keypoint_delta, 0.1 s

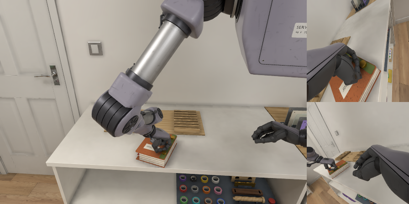R 391 496 635, -85 53 3, -8 -20 98, 4, tips 15 37 125, 21 57 125, 5 57 125, -12 57 122, -30 58 110. L 28 639 735, -1 100 1, -80 0 -60, 0, tips 16 -40 105, 21 -50 106, 5 -45 62, -12 -43 56, -28 -40 50. Base. Camera 690, -1 46 89, 100 2 0

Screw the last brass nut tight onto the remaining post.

R500500499501500501501500501t500500500i500500500m500499500r500500500l500500500 L500500499501500506508500490t499503503i500495503m500502512r500503511l501503509 B500500500
